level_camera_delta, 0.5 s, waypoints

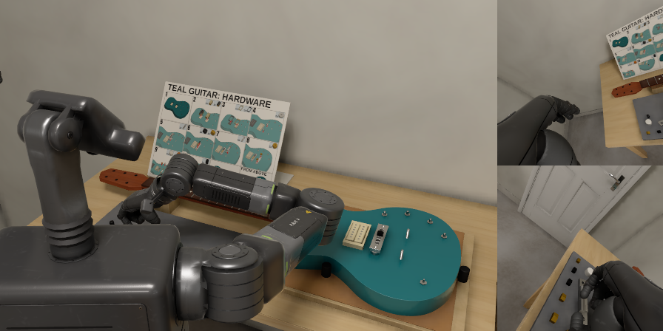R -278 744 952, -9 100 4, -91 -10 41, 11, tips 18 29 107, 17 65 108, 6 44 74, -10 41 66, -21 39 60. L -530 358 922, 1 100 1, -1 1 -100, 96, tips 15 12 123, 21 -106 124, 4 -106 125, -13 -107 122, -28 -104 102. Base. Camera 817, -1 51 86, 100 2 0

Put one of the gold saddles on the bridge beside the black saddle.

R498576499500501501500t500500500i500499500m500500499r500500500l500500500 L501500500500500500500 B500500500
